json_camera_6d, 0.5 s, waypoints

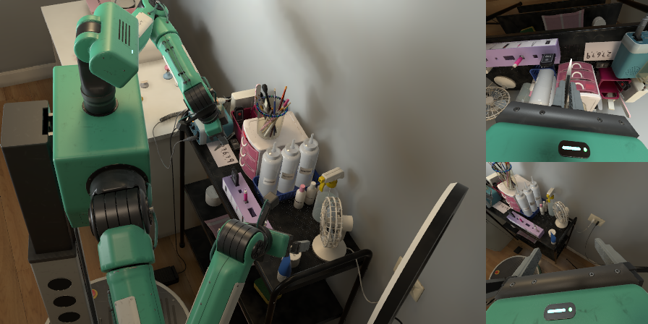R 86 172 1312, 44 9 89, 87 21 -45, 110. L -62 -74 1884, 34 56 76, -16 -76 63, 9. Base. Camera 1527, 8 -68 -73
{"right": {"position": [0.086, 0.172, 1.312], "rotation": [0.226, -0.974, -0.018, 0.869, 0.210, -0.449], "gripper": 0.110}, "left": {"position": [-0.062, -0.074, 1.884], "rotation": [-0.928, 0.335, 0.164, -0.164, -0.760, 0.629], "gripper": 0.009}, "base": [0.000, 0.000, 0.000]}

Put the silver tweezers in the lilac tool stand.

{"right": {"position": [0.086, 0.173, 1.312], "rotation": [0.225, -0.974, -0.019, 0.869, 0.210, -0.449], "gripper": 0.110}, "left": {"position": [-0.040, 0.013, 1.848], "rotation": [-0.778, 0.569, 0.266, -0.276, -0.690, 0.670], "gripper": 0.000}, "base": [0.000, 0.000, 0.000]}
